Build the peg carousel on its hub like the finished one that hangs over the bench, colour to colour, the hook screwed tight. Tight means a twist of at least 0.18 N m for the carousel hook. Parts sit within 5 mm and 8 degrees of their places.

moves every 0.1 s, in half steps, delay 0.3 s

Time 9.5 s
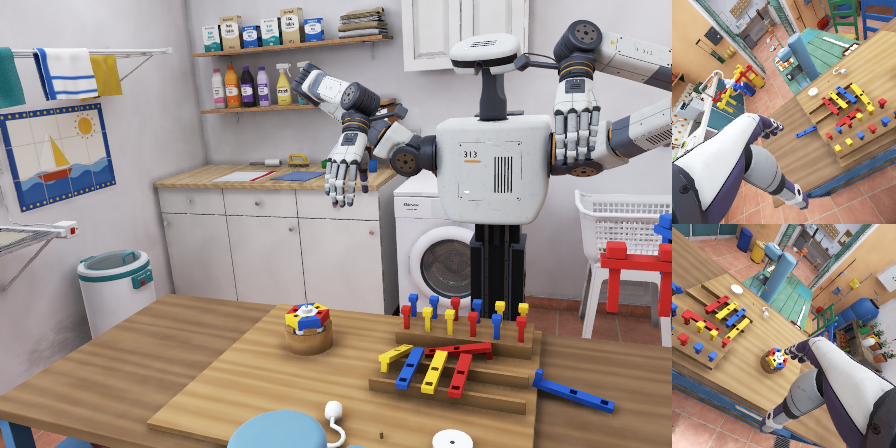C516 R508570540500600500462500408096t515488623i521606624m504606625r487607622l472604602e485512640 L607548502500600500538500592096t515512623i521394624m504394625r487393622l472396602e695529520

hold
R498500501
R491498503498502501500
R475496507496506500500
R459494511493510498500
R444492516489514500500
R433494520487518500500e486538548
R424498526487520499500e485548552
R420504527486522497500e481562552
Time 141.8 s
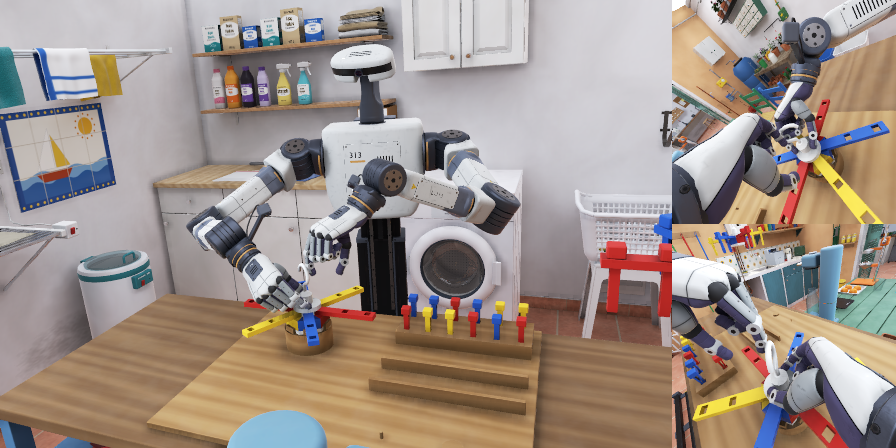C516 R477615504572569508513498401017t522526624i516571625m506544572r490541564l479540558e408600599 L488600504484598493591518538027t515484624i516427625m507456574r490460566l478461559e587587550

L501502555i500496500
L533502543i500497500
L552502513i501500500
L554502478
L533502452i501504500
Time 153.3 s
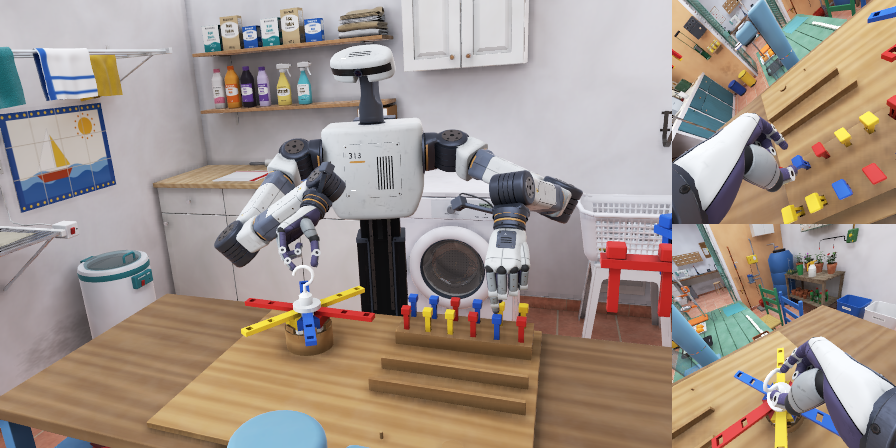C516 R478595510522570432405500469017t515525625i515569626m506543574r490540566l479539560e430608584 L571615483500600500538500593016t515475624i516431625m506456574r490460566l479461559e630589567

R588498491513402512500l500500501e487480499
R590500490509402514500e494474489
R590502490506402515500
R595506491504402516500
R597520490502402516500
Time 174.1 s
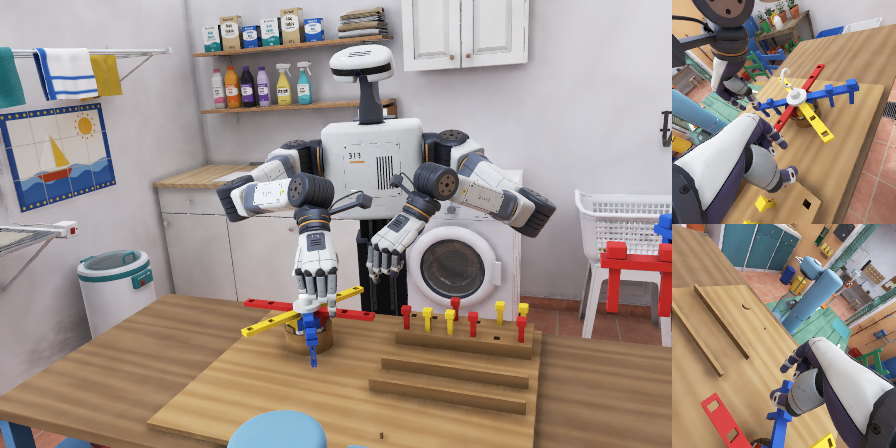C516 R494607478506600497499497400017t515524624i515569626m507543574r490540566l478539559e439574567 L523608510489599513582501558017t515476624i515431626m507457573r490459566l479460559e612593558

R621506558498522484500 L621504434507466508500
R621506558498522484500e571516489 L621504434507468508500
R619506556498522484500e576512491 L618504438505468509500
R614508556498520484500e574500492 L612506440505468507500
R594514546497516486500e561484492 L591512452504474505500
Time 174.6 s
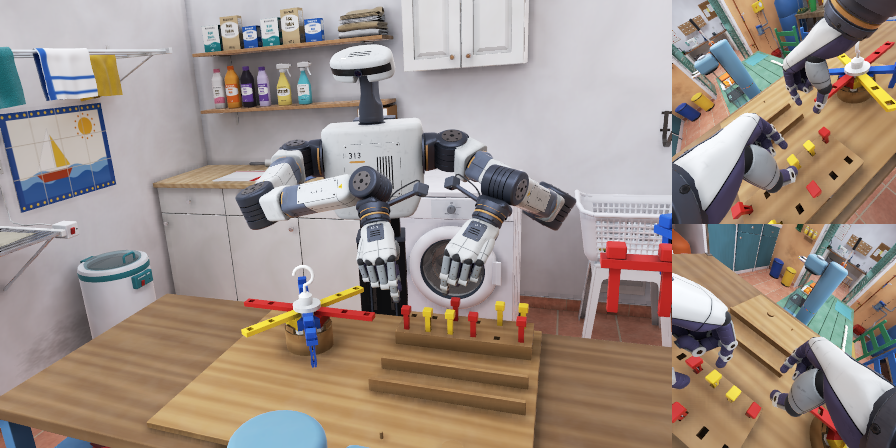C516 R526608493520598495479499402017t515524624i515569626m507543574r490540566l479539559e452578564 L555609493479596516560500580017t515476624i515431626m507457574r490460566l478461559e627592565

R567520531497512491500e542468493 L562518466501482504500
R536526517e522474496 L534524481501490502500
R511526507e510492498 L512526493
R501516502502502499500 L501518497
hold
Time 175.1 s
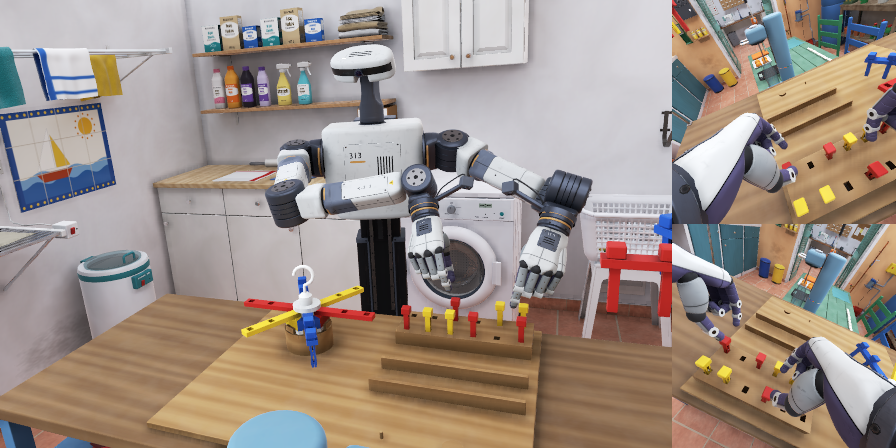C516 R553611505531594488464500407017t515524624i515569626m507543574r490540566l479539559e469577562 L580611480469594514539500592017t515476624i515431626m507457574r490460566l478461559e632590569

hold
hold
R498508501 L498506501
R498516501499498498500 L498514501
R498526501 L498524501
R500530500497500499500t500504500i500494500 L500530500t500496501i500506500
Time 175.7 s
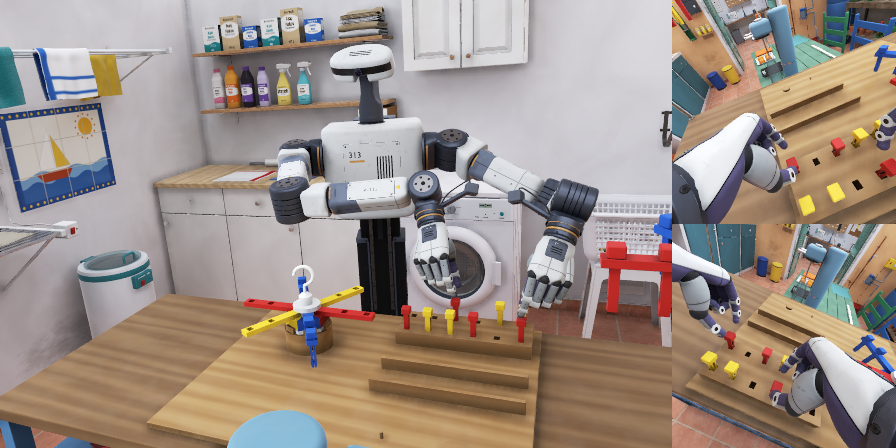C516 R555615506531594488462500407017t515524624i515569626m507543574r490540566l479539559e470576562 L581615479468594513538499593017t515476624i515431626m507457574r490460566l478461559e632591569

R501528502 L500530500
R503522501t500504500i500494499 L500522500t500495500i500507500
R500512500t500504500i500494500 L500512500t500494500i501507500
Rt500504500i500495500 Lt500494500i501507500
Ri500495500 Lt500499499i500504499
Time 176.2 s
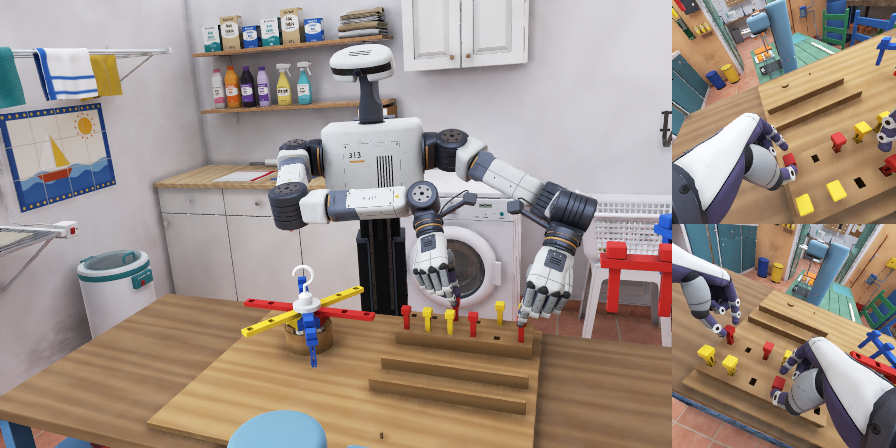C516 R555621506532594487463500407012t515527624i515565626m507543574r490540566l479539559e469580563 L581621479469594513538499593012t515473625i515435626m507457574r490460566l478461559e632594570

Ri501496498 Lt500494498i501507498m500500499r500500499
Rt500508498i501491497m500500498r500500498l500500498 Lt501488496i502512496m500500497r500500497l501499498
R500498500t501514496i502487495m500500497r500500497e499492498 L500498500t502483495i503514495
R500486500m500500497l501500497e499482496 L498484501i502514495m500500497r500500497l501499497
R498466501t501515495i502486495m500500497r500500497e499480496 L498464501i502515494m500500497r500500497
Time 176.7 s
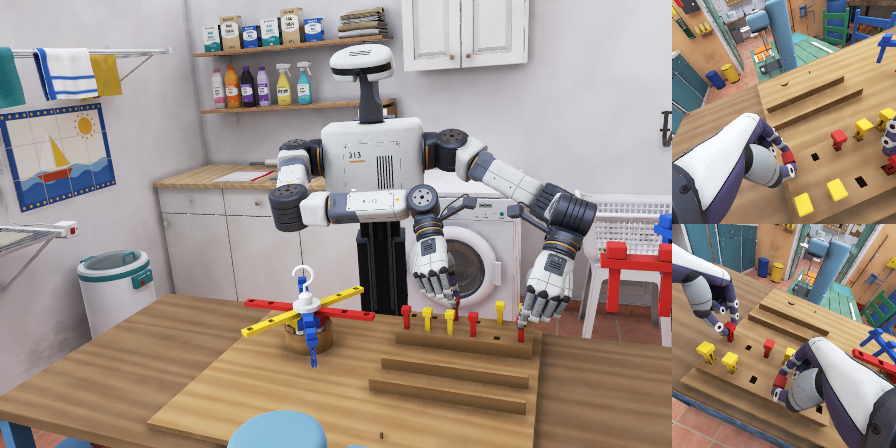C516 R555622506532594487463500407008t515529625i515560626m507543574r490540566l479539559e469580563 L581622479469594513538499593007t515471625i516440626m507457574r490460566l478461559e632594570

R492438501m500500497r500500497l501501497e493456494 L498432501m500500497l500500498
R479416501m500500497r500500497e476430494 L494406502m500500497r500500497l500500498
R450416503m500500497r500500497l500500498e448434498 L470402507
R419432506m500500497r500500497l500500498 L443416513m500500497r500499497l500499498e485466476
R391444506 L406446517
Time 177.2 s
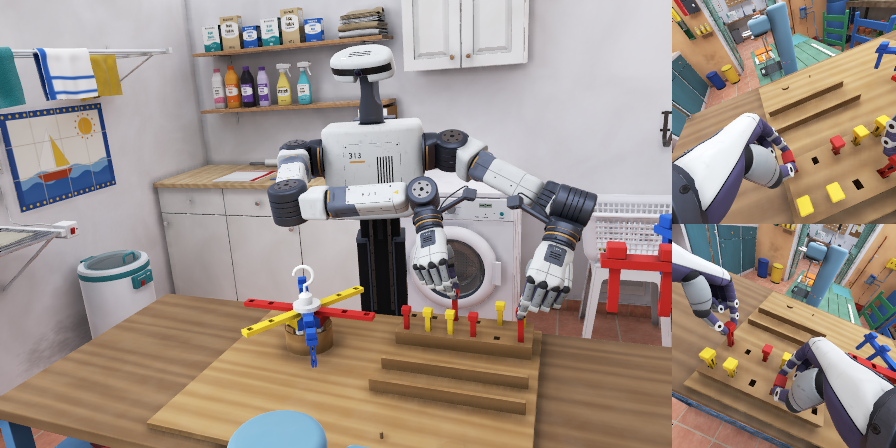C516 R554616506532594487462500407006t515531624i516559625m507543569r490540562l479539556e468575562 L581615479468594513538499593006t515470624i516441625m507457569r490460561l479460556e632592569

R379452506502502499500t502514496m500500497r499501498l500501498 L382474522500502500500m500500497r500499498l500499498
R373458508e391500529 L369494525
R373458508 L367498526m500499498r500499498l500499498
R373462508501500502500m500501499r500501499l500501499 L367500526
R373466508 L365500526
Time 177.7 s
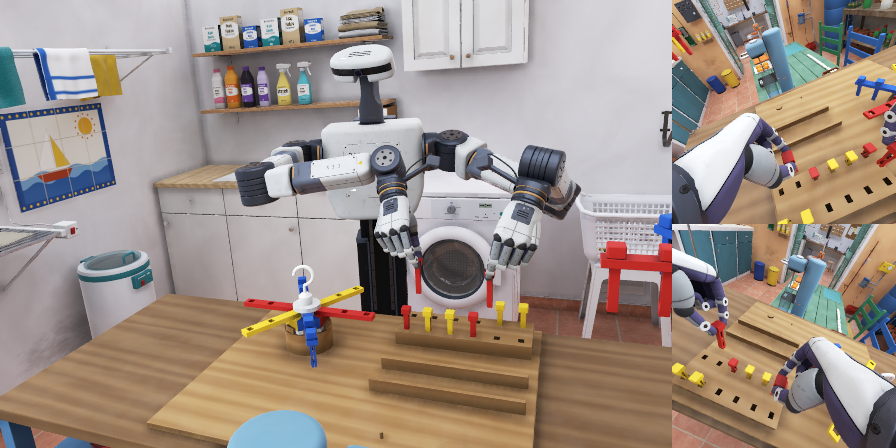C516 R532598508532594486462500408006t515531624i516559625m507544565r490540558l479540552e448564564 L563598483469594514538499592006t515470624i516441625m507456565r490459558l478459553e627586563

R373478508e406496558 L367500528500502500500
R373488508r500501499e408496568 L365498528
R373502508500502500500 L369500527e419490472
R373512508 L373502525
R375522508 L396498519498502501500
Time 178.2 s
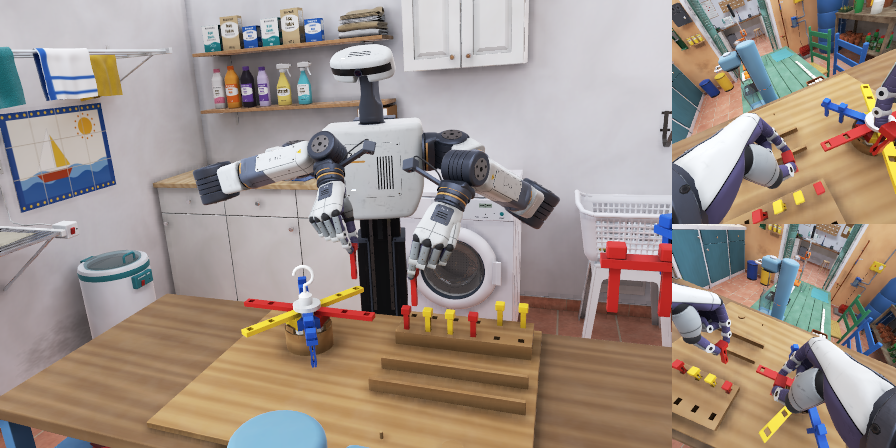C516 R499589510532594486461500408006t515531624i516559625m507545563r490542557l478541551e421564576 L529597489469594514539499592006t515470624i516441625m507455564r490458556l478458551e610587555

R384530509 L423502516
R405532507 L459506509
R434530505501502502500 L484514504
R465528502
R487526500
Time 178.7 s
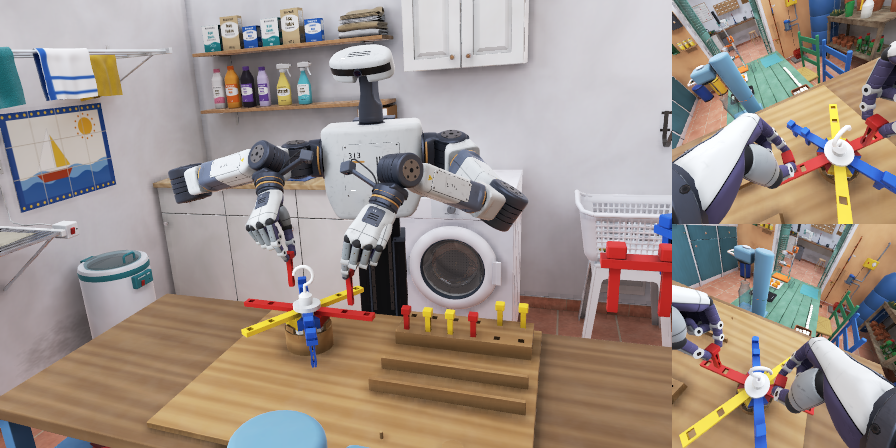C516 R467593512532594486461500408006t515531624i516559625m507545563r490542556l478542551e401567596 L499597495469594514540500592006t515470624i516441625m507455564r490458556l478458551e590585550

R497516499
hold
L500500500
hold
hold
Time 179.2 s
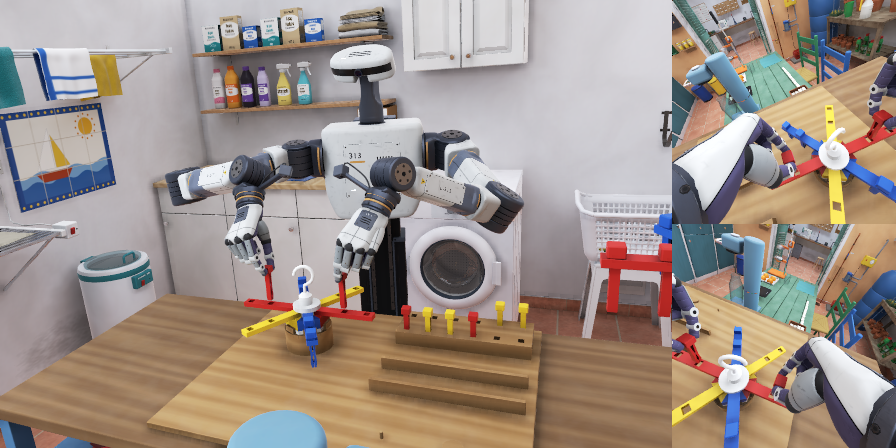C516 R457599513531594486460500408006t515531624i516559625m507545563r490542556l478542551e396570603 L497599495469594514540500592006t515470624i516441625m507455564r490458556l478458551e589586550

R500502500 L502504499498498501500
R498506501499500498500 L503506501496496501500
R498508501 L503510501
R498508501 L501510502
R500508500 L500510500
R500508500 L500508500
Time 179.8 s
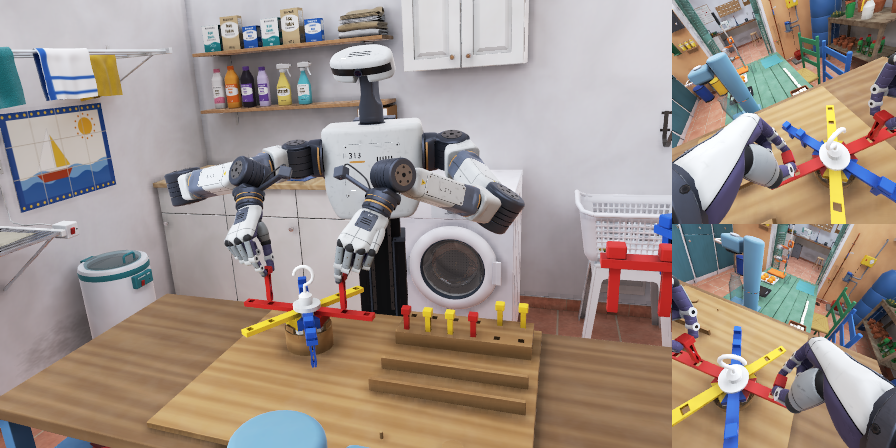C516 R457600513531594486460500408006t515531624i516559625m507545563r490542556l478542551e396571603 L498600495468594512539501592006t515470624i516441625m507455564r490458556l478458551e590587550

R500508500 L500506500
R500508500 L500506500
hold
hold
hold
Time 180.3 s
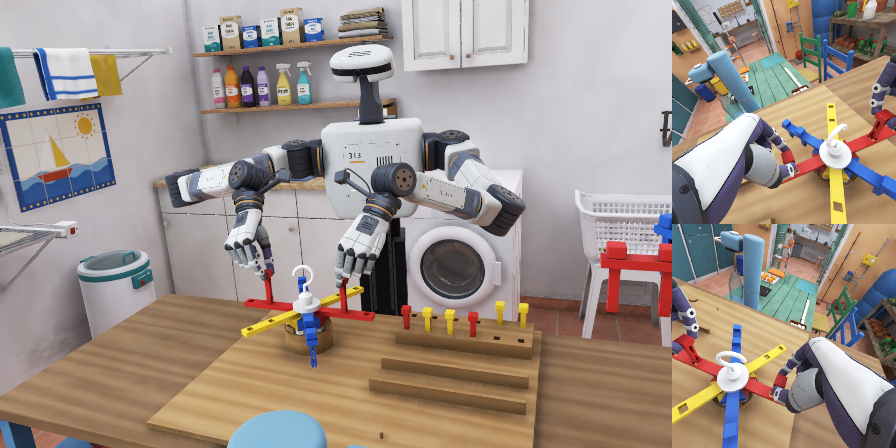C516 R457602513532594486460500408006t515531624i516559625m507545563r490542556l478542551e396572604 L498602495468594512539502592006t515470624i516441625m507455564r490458556l478458551e590588551

R500502500t503525491i504477490r500500501l500500501 L500502500t504473490i505524490r499499501l501501501
R500508500t505538482i508465481m499500501 L500508500t506460481i508536480
R500520500t506541478i508461476r500501500e499502503 L500520500t507457477i509539476
R500534500m500501500e499502503 L500532500t506458477i509540475r500500499
R500550500l500500499e501512502 L500550500l500499499
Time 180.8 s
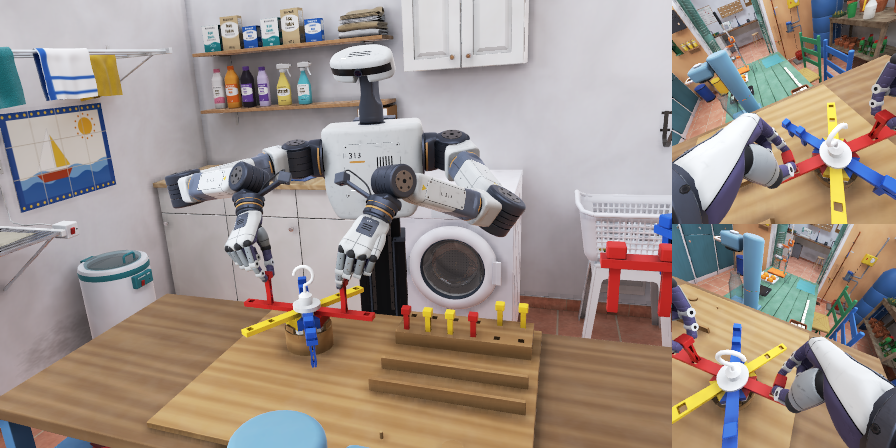C516 R457603513532594486460500408005t516532624i518559625m507545563r490542557l478542551e396572604 L498603495468594512538502592005t515469624i516441625m507455564r490457557l478459551e590589551

R499562498t506539479i509460476m500500499 L499566496t505460478m500500499
R499566496t505538480 L499568496
R499564498 L499564498t504462479i509543473
R500554500i509458475 L499554498
R499544498 L499546496
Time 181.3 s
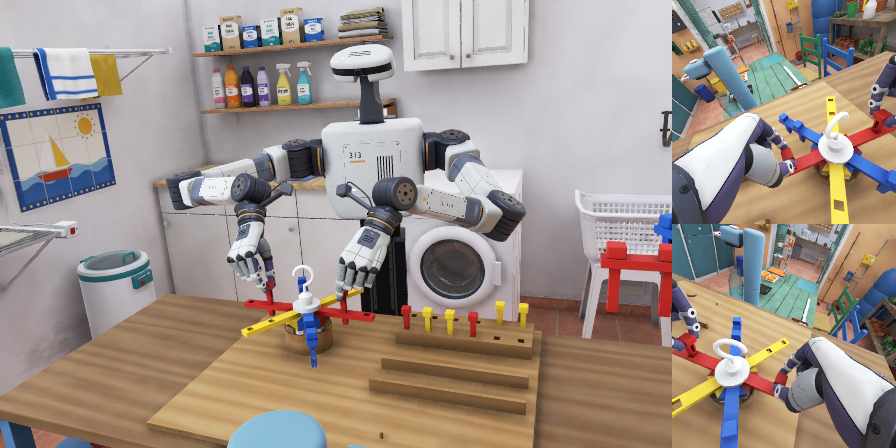C516 R457610513532594485460499408004t517534623i516561625m507545563r490543556l478542551e396574605 L498610496467594511539503592003t517465623i515439626m507455563r490457556l478458551e591592552

L499534496
R499520496
R499520496
hold
hold
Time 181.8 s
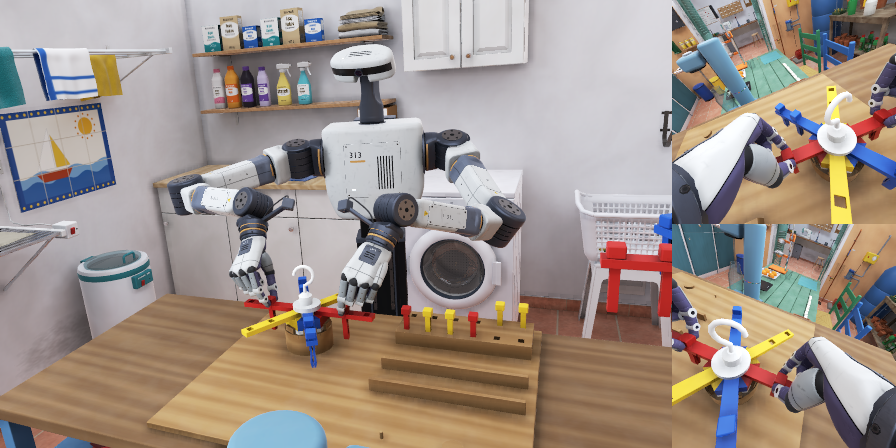C516 R457617513532594484460498408004t517534623i516560625m506545563r490543556l478542551e396577605 L498617496467594511539503592003t517466623i516439626m507455563r490457556l478458551e592597554

R499510496 L499510496
R499502496t502529487i506467483 L499502496t502470487i506535483
R499498496t501511497i502488496 L498498494t501490497i502513496
R499498498t500499500i500501500 L499498496t500501500i500499500
R499498498t500498500i499504500 Lt500502499i499496500
R499496498t500501499i499501500 L500496500t500498499i499499500
R500482500t500500499i499502500 L500484500t501499500i500498500
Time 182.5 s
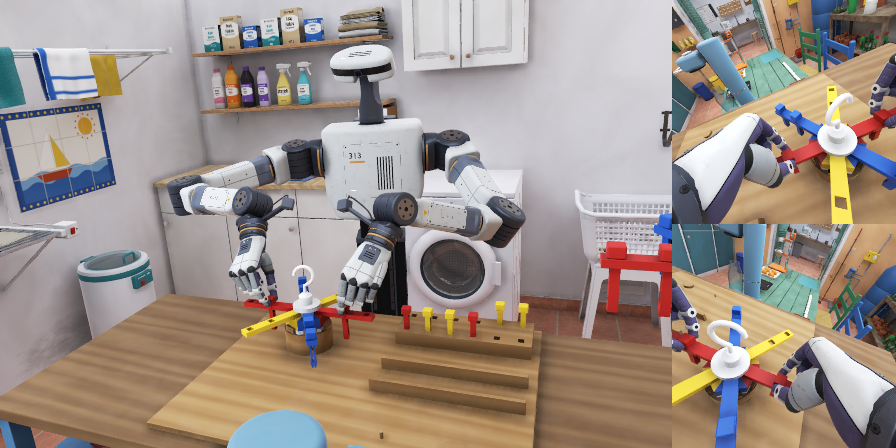C516 R457617513532594486460499408005t517532624i516560625m506545563r490543556l478542551e396577605 L498617496468594511539502592005t517467624i516440626m507455563r490457556l478458551e591596553

R500462500t500494500i500506500m500500502r500499502l500499501 L502472499t500506500i500494500m500500502r500501502l500501501
R508428499500498500500t499493501m500497504r500500504l501497503 L514474497t499507500m500501505r500501504l500502504
R520404497t499495501m500499507r500499504l501498505e510458475 L535484496m500502507l501503504e528488500
R552400491m500500506 L569494492t499502501m499501507r500501506l501501505e556494507
R582412485t499500500m500501506r500497504 L601498486m499500506
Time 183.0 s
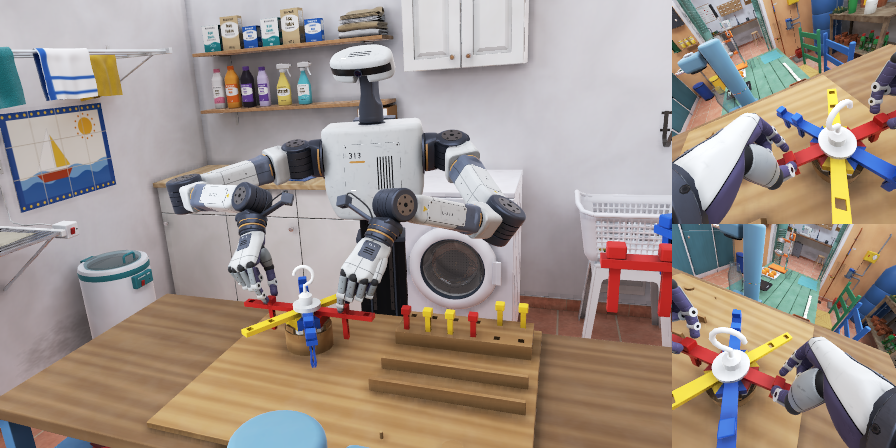C516 R457613513532594486460500408011t517529623i515565625m506545563r490543557l478541551e396575605 L498614495468594511538502592010t517470624i516435626m507455563r490458556l478458551e591595553

R608440481m500500505r500498505l500501503 L623502482503500501500m500499504r500501505l500500503
R622466478m500500502r500498503e573476414 L634502481r500500502
R628496476m500500501r500500502l500500502e582486416 L636502482502498499500r500500502l500500502
R628518478501498502500m500500501l500500501e587496423 L635500484
R627540479r500501501e591512430 L629500485502500499500l501500501e549496523
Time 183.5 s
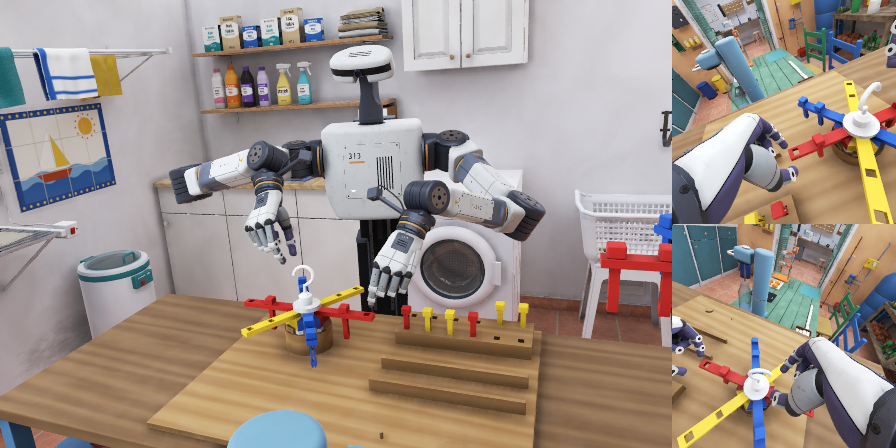C516 R472591510532594486461500408017t515524624i515569625m506543573r490540563l478539556e404567592 L517612493468594512538502592017t515476625i515430626m506457573r490460564l478460557e606594556

R624556478l501500501e595522439 L620500484e562488535
R624570478e600530446 L598504487
R618572480e599530455 L569508492
R599566485 L533514496
R569558490 L510520498
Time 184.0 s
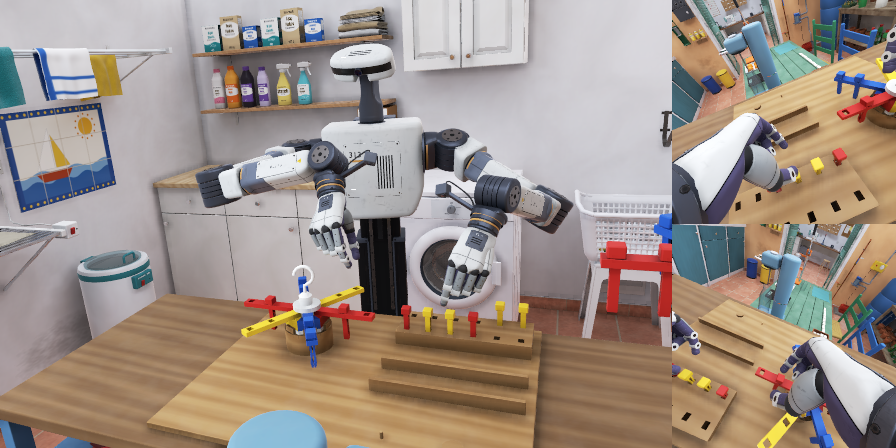C516 R502594505531594487461500408017t515524624i515569625m506543574r490540566l478540559e427567572 L548611489468594513538500592017t515476625i515430626m507456574r490460566l479461559e626593565

R536544493499498498500 L497512499
R512534498
R502520499 L498500501
hold
hold
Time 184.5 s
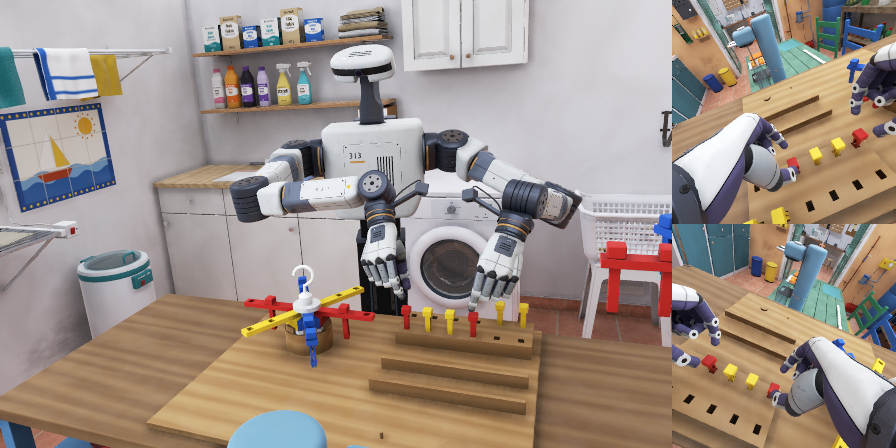C516 R528612501531594487462500408017t515524624i515569625m506543574r490541566l479540559e446574565 L561615487468594513538500593017t515476625i515430626m507456574r490460566l479461560e631593569

hold
hold
hold
hold
L498500501
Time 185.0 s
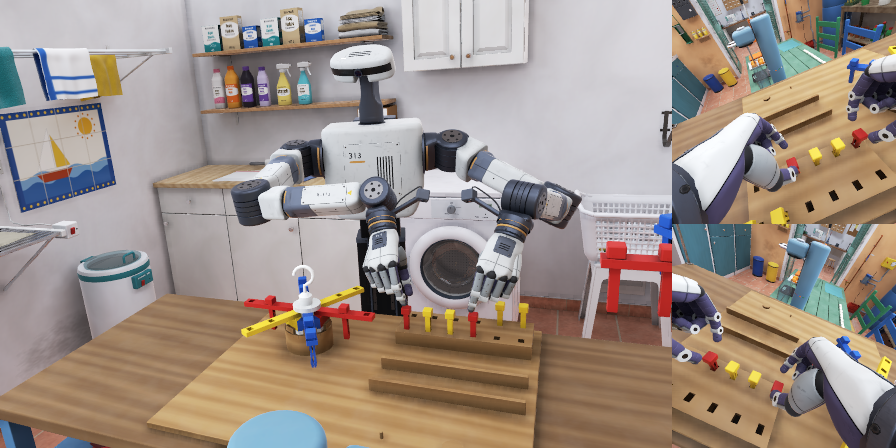C516 R528615501532594487462500407017t515524624i515569625m506543574r490541566l479540559e447576565 L561615487468594513538500593017t515476625i515430626m507456574r490460566l479461560e631593569

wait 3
R498506501 L500508500
R498516501500502500500 L500516500
R498526501 L498526501502500499500
R500530500t500505500i500495500 L498530501t500494500i500506500
R500530500e499510503 L500530500
R500522500i500495500 L502522499t500494500i500507500
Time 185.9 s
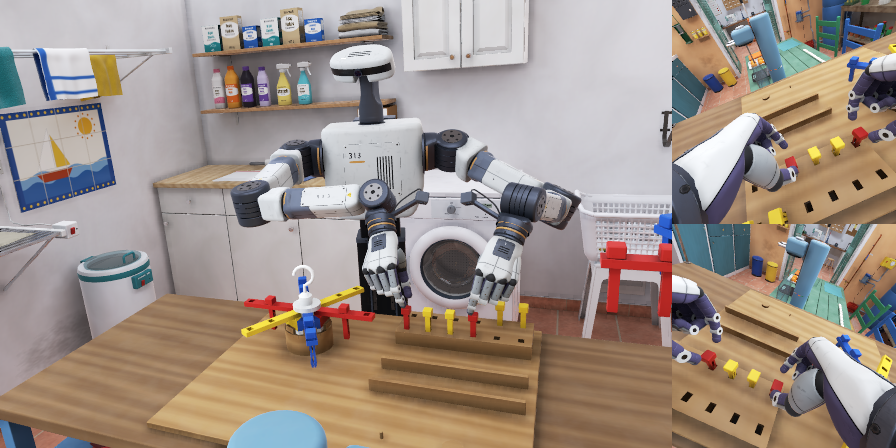C516 R528617501532594487462500408017t515524624i515569625m506543574r490540566l479540559e446577565 L560617488468594513538500593017t515476625i515430626m507456574r490460566l479461560e631593569

R501512502t500504500i500495500 L500512500t499495500i500507500
Rt500504500i500495500 Lt499495500i500507500
Ri500494500 Lt500497499i501504499
Rt500501499i500497499 Lt501491497i502509497m500500499r500500498l500500499
Rt500507498i501492497m500500498r500500499l500500499 Lt501486495i502513495m500500497r500500497l500500497
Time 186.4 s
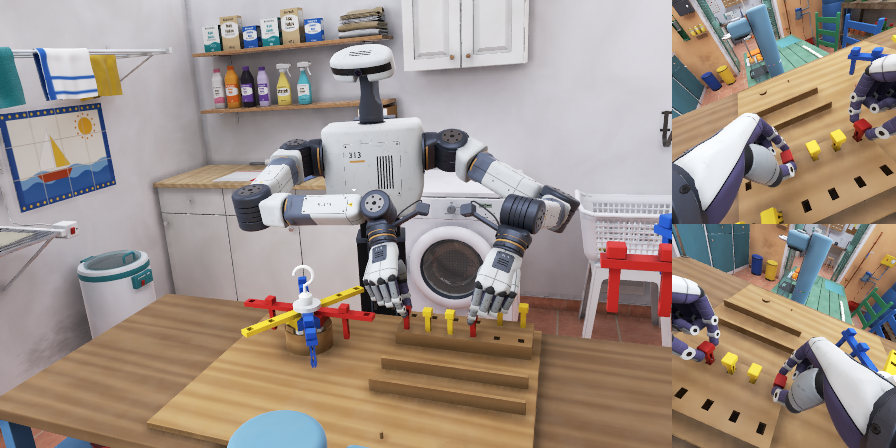C516 R528622501532594487461500408008t515530624i516563626m506543574r490540566l479540559e447579566 L560622488468594514538499593007t515469625i515438626m507456574r490460566l479461560e630596570

R500498500t501513496i502488495m500500497r500500497l500500497 L502498499t502485495i502514495
R500484500t501515496i502487496m500500497 L502486499i502514495m500500497r500500497l501500497
R498466501i502488496m500500497r500500497l501500498 L500466500m500500497r500500497
R492438501m500500497r500500497l501501498 L498436501m500500497l501499498
R480416503m500500497l500500498e481456501 L494412500m500500497r500500497l500500498
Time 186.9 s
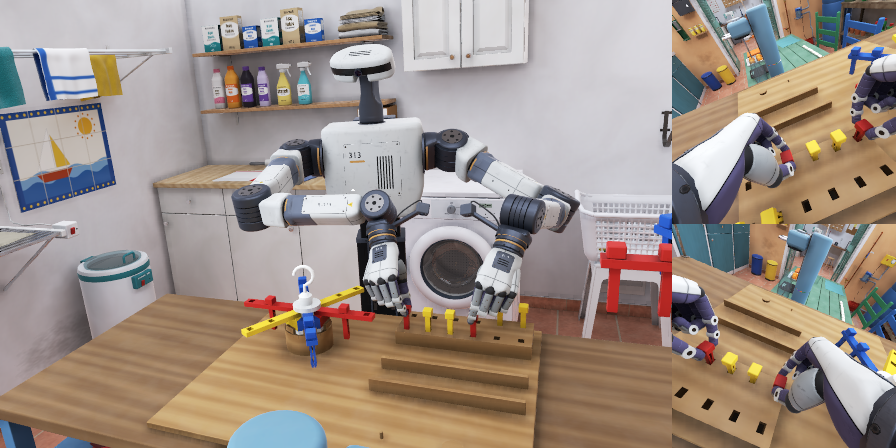C516 R528622501531594487461500408006t515530624i516560625m506543572r490540564l479540557e447579566 L560622488468594514538499593005t515468624i516440626m507456571r490460563l479461557e630596570

R450412510m500500497r500500497l500500498e455454510 L475404501
R423424516m500500497l500500498e433458520 L448414504m500500497r500499497l500500498
R397440521m500500497r499500497l500501498e412470534 L415444506500502500500
R380446523e404476546 L389470505m500500497r500499498l500499498
R372448524m500500497r500501498l500501498e400482558 L374488506500502500500e427490459
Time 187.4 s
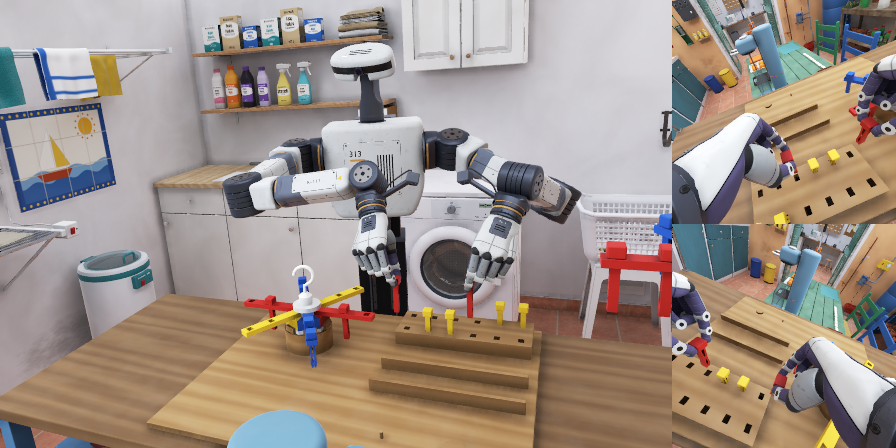C516 R521604502531594487461500408006t515531624i516560625m507544568r491540560l479540554e442571566 L557603488468594513538500593005t515468624i516440626m507456567r490460559l479460554e629589566

R375454525e406486564 L371496509e422488463
R377464526e412490569 L373498508498502501500m500499499r499499499l500499499
R377478526m500501499r500501499e417496575 L379502508
R377492524500502500500e422504582 L401502504500502500500
R377504524e429510586 L429502503
